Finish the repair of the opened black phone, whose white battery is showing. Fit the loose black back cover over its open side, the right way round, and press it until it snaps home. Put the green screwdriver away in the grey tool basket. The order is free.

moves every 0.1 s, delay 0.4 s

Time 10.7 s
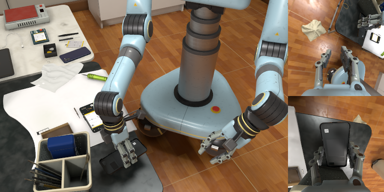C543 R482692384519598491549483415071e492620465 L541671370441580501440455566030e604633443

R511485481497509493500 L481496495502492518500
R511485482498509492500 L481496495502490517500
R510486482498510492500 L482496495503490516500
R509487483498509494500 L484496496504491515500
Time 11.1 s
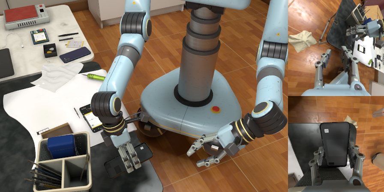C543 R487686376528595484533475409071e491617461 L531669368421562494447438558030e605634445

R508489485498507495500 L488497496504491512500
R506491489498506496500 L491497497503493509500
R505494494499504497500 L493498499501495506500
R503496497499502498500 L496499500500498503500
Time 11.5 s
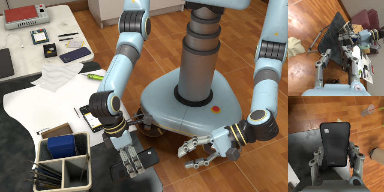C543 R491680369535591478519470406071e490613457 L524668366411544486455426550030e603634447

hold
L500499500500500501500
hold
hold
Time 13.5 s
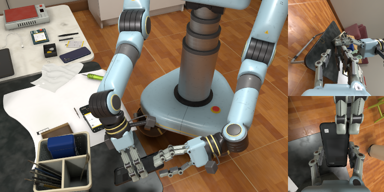C543 R493677364538589473510467406071e490613456 L508673362408533479461418543030e592631443

hold
hold
hold
hold
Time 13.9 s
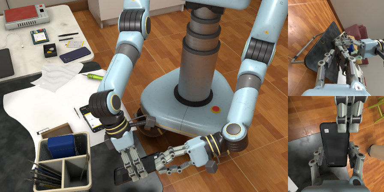C543 R493677364538589473510467406071e490613456 L508673362408533478461418542006e592632444

hold
hold
L501499501
hold
hold
R500500500501500500517
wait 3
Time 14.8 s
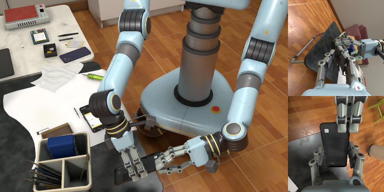C543 R493677364538589473510467406071e490613457 L508673362408533478460419542006e592632444

R500499500
R499496501
R497493502 L500499500497501499500
R496490503 L500499500480507495500
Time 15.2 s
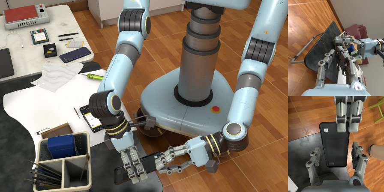C543 R493677364538589474510468406088e490612456 L508673362408533479461419543006e592632444

R495488503 L500499500462514491500
R495487504 L500499501454517489500
R496487503 L500499501452517488500
R499487499 L500500500452517488500
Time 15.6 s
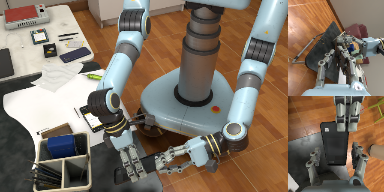C543 R492674365538589474510468406088e490613457 L508673362408533479461431561006e592632444

R502488496 L500500500452518489500
R506490493 L500500500452518489500
R508492491 L500499500452517488500
R509493491500499499500 L500499500451517488500
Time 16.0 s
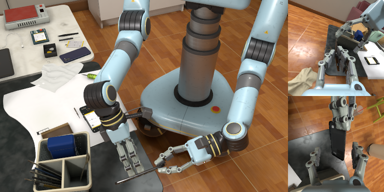C543 R491669366538589474510468406088e490614458 L508672362408534479473487595006e592632444

R509493490 L500499501451517489500
R509494490 L500500501452518489500
R509494491499500500500 L500499500452518488500
R508496492 L500499500452517488500
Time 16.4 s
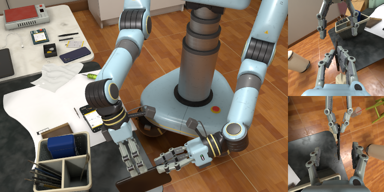C543 R494665362539589474510468406088e491611455 L508672362408534479502557582006e592632444

R507497493 L500499500452517488500
R505499495 L500500500452517488500
R502502498 L500499500455516489500
L500499501472510494500
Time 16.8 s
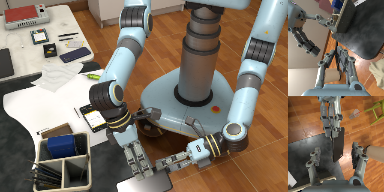C543 R497663358539588474511467406088e492607451 L508672362408533479529593521006e592632444

R500500500 L500500501490504498500
L501500500
hold
L500499500
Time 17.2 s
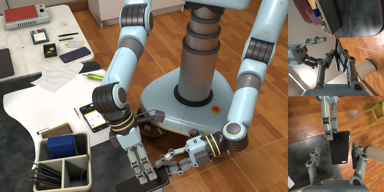C543 R499664357539588474511467406088e492605450 L508672362408533479539582458006e592632444

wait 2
R501502500 L499498504
R502503499499500499500 L498498507
R503504499 L498498508
R502505499498501499500 L498498507
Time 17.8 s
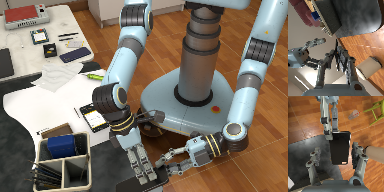C543 R499664357539588474511467406088e492605450 L508673362408533479539582458006e592632444

R503507498 L498498505
R504509499 L499499503
R504507498
R503505498 L500500501
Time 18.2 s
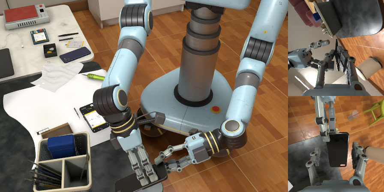C543 R500666356540587471509465407088e492606450 L507672365408533479539582458006e592633447

hold
R501500500
hold
R500500500500500500480
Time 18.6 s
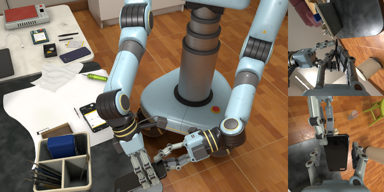C543 R501669355540587471509465407088e492604449 L507672366408533479539582458006e591633447

hold
hold
R500499501
hold
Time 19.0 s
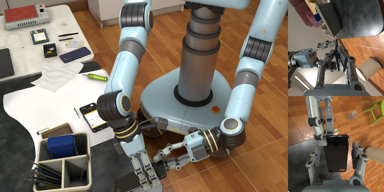C543 R501670355540587471509465407085e492604449 L507672366408533479539582458006e591633447

hold
hold
hold
L500499500500500500524
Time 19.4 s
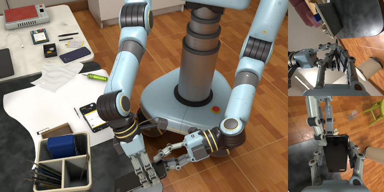C543 R501669355540587471509465407071e492604449 L507672366408533479539582458006e591633447

hold
hold
hold
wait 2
L506498502
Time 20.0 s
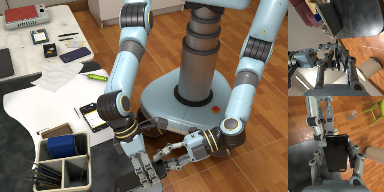C543 R501670355540587471509465407071e492604449 L507672366408533479539582458030e591633447

L515494504
R500499500 L526490506
L534487507
R498500506501502500500 L539486505
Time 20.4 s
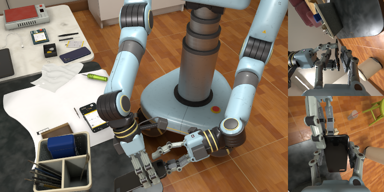C543 R501670355540587471509465407071e492604449 L509671366408533479539582458030e592633448

R495501518503505499500 L540485501
R491503532506510498500 L540485498
R487504544509513498500 L541485496
R486504552510515498500 L539486495
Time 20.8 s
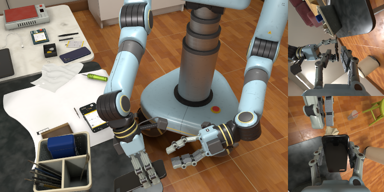C543 R501669356540587471508466406071e492605450 L522667368408534479540581458030e603636453

R487504554510515498500 L534487496
R487504555511515498500 L527490497
R486504554511515498500 L520493498
R485505554511515499500 L512495498
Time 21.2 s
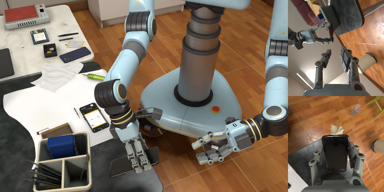C543 R496671373537589474490476404071e496621465 L539661366408533479539582458030e619635452

R482507553511515501500
R479510551511515502500
R475512548511516503500
R471515544510516504500
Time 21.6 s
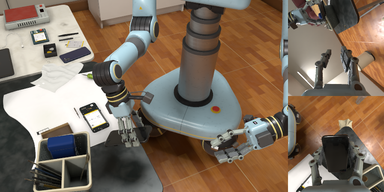C543 R490672396534592479468490406071e498631483 L548657365408533479539582458030e628634451

R467519540509516505500
R463522535509516506500
R460524531508516507500
R458526527507515509500
